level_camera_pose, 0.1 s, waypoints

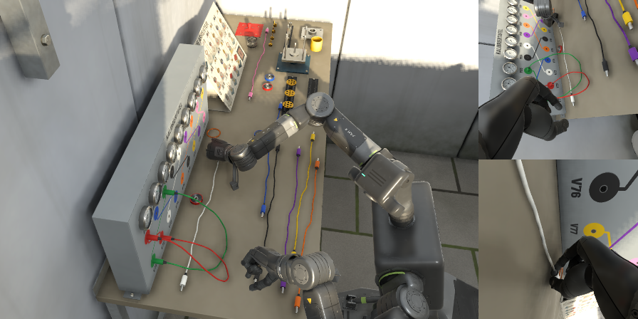R -74 1170 1202, 10 64 76, -98 -5 17, 2, tips 14 34 124, 16 58 125, 6 44 71, -10 40 63, -21 39 57. L 29 1002 579, -55 82 -15, 26 0 -97, 9, tips 15 -30 125, 15 -64 125, 6 -43 74, -10 -40 66, -21 -39 59. Base. Camera 1182, 0 71 71, 100 0 0
R482792551510564576402495517002t500500500i500500500m500500500r500500500l500500500 L507750395445582485526500403009t500500500i500500500m500500500r500500500l500500500 B500500500

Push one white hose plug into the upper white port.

R482791551509564576401495516000t504527488i504474488m500500496r500500496l501501497 L507750395445582486525500403009l500500499 B501500500
